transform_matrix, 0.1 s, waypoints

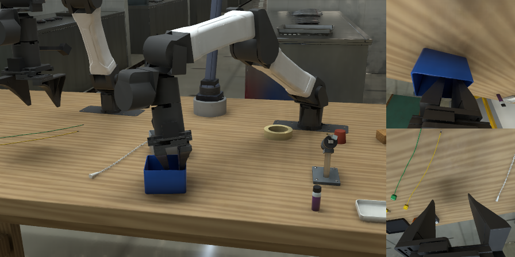R 397 -295 920, 5 1 -100, -5 100 1, 75. L 500 70 816, 23 20 -95, -42 90 9, 17. Camera 1270 361 1196, -90 -29 -32, -31 95 -2
right matrix: -0.998 -0.046 0.049 0.397 -0.045 0.999 0.014 -0.295 -0.049 0.012 -0.999 0.920; gripper: 0.075
left matrix: -0.879 -0.420 0.228 0.500 -0.381 0.904 0.197 0.070 -0.288 0.086 -0.954 0.816; gripper: 0.017

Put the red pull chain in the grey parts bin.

left matrix: -0.878 -0.418 0.234 0.500 -0.379 0.905 0.194 0.070 -0.293 0.081 -0.953 0.816; gripper: 0.006
